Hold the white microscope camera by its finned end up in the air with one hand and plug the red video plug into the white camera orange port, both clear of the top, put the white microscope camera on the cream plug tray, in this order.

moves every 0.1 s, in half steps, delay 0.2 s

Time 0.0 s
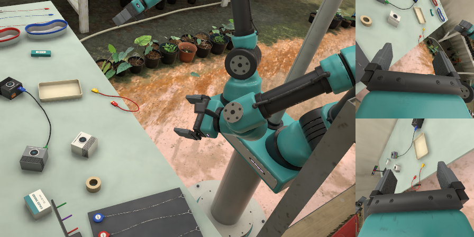C544 R467681560431547446478558578094 L529672427422542546526455585094

hold
R500502490 L499502504496504502500
R500506472501500496500 L501508511492510504500
R500512443502500491500 L502514520485518509500
R499516415503500490500 L503520525477528512500
R499520396506500487500 L503524528473534514500
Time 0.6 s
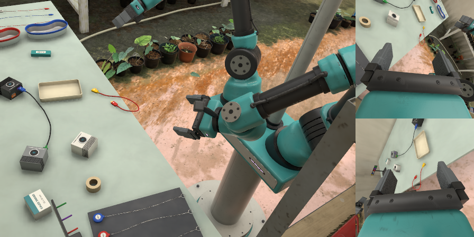C544 R466682556432549446480558579094 L529673429424543548531459586094

R500522392510502485500 L503524528472536516500
R499524389513506484500 L503522528469538516500
R499526389514508486500 L503522525469538516500
R499526389518508487500 L504520524469538516500
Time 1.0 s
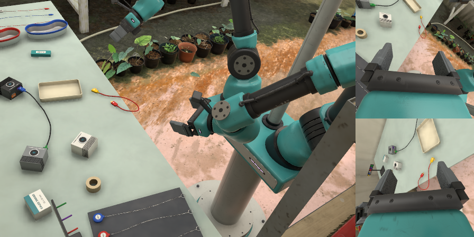C544 R466686536436557449485556581094 L530677435431545557553478582094

R499526389522510489500 L504522524469538516500
R497526392522512492500 L504520524469536516500
R496524399522514495500 L504518521472534516500
R496524397524514496500 L504518521472534516500
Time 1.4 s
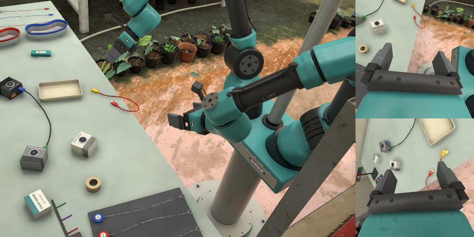C544 R466692510440571464498543590094 L531683441444552564578507562094

R498526398527516499500 L504520521470536515500
R496528397527518501500 L502520522469536516500
R494530393527520504500 L502522522469538516500
R494530393528520507500 L504524524469538516500
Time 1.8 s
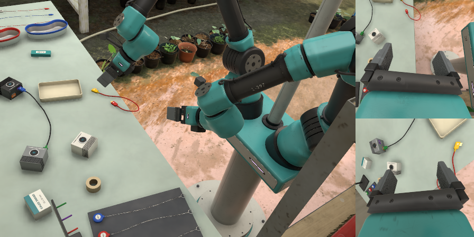C544 R465698488438577486510526596094 L532687445455560566589528535094

R493530397525520510500 L504524524469536516500
R492534396521522512500 L504524524472534516500
R492536398518520512500 L502522522474530513500
R491540406516516513500 L501520521478526511500
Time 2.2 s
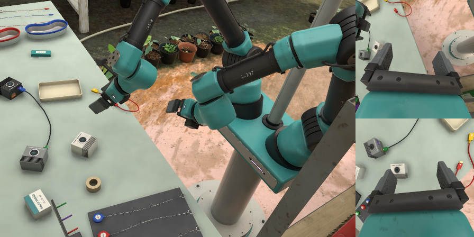C544 R464705464434574511524507597094 L533692451465570562590544501094

R489544422510512510500 L502514517485518509500
R485544442 L501508508491510505500
R488536467502502501500
R491526485
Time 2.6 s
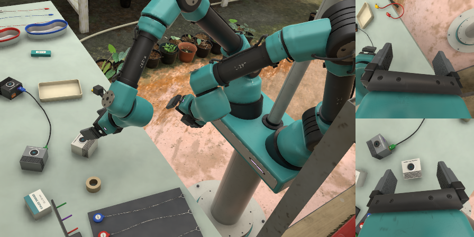C544 R461714445430567526535500594094 L533696454469576557584550479094

R497512495 L500500500
hold
hold
hold
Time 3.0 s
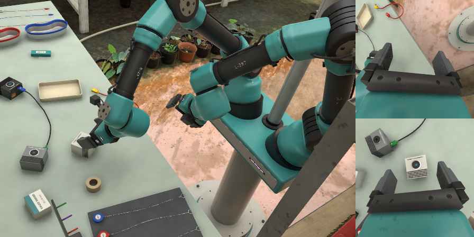C544 R460718442430567526535500594094 L533696455469577556584550478094

hold
R497512500
R496528502500498500500
R492548504500496500500
R491560505500496500492
R489560504
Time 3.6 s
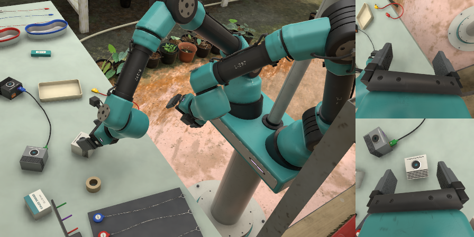C544 R459721442430567526535500594094 L533696455469577557584550478094

R492552504499500502490
R495538503
R499526502
R500512500
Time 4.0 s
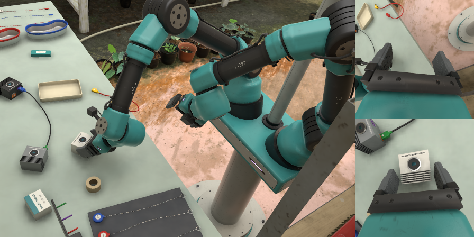C544 R457733443430567525533500594079 L533696455469577556584550478094

hold
hold
hold
hold
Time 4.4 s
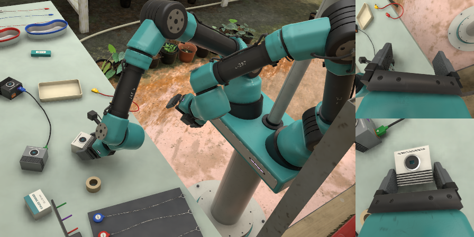C544 R457736443430567525533501594080 L533696455469577557584550478094

R500500500500500500460
R500500500500500500460
R500500500500500500460
R500500500500500500460
R500500500500500500490
R500500500500500500490
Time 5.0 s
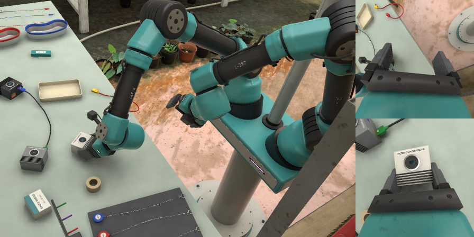C544 R457736443430567525533501594065 L533696455469577557584550478094

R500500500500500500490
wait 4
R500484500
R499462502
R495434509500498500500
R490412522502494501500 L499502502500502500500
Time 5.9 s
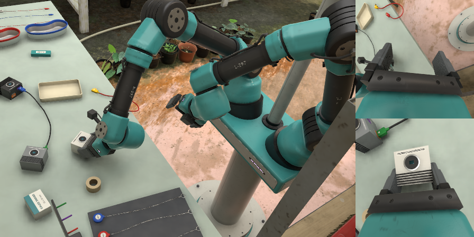C544 R457734443430567525533501594064 L533696455469577557584550478094

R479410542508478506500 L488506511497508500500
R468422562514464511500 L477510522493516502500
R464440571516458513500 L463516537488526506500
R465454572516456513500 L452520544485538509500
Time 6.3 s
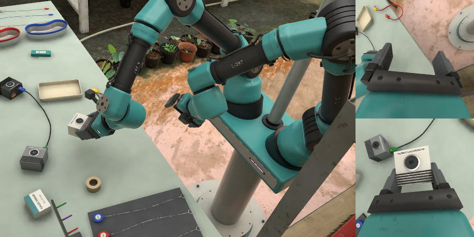C544 R453717450425564518522498598064 L531697456472577557583550474094

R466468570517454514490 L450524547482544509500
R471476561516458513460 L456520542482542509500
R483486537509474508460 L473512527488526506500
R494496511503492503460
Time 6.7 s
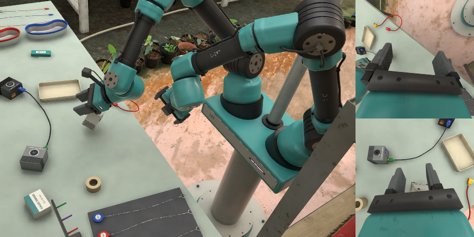C544 R446708466416555498489486598044 L521701465483582554568549446094

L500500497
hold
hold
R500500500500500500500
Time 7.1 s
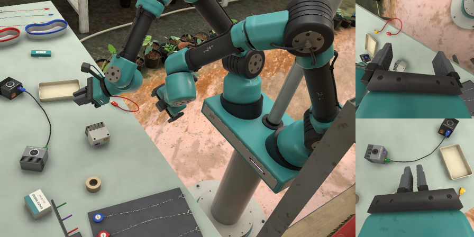C544 R444706469415553494482483597008 L519702467486584552563548439094

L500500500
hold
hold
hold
